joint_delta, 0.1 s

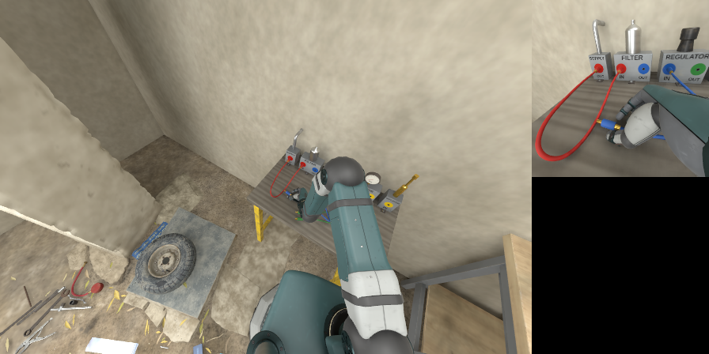R joints -30 65 111 -51 59, 544 320 18, 16 69 -71, 97 -23 0, 15, tips 15 26 125, 15 68 125, 7 43 74. Torso joints 671. Base. Camera 7 207 856, 55 28 -79, 45 -89 0

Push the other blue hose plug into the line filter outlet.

R493520474507500501t500500500i500500500m500500500 B500500500
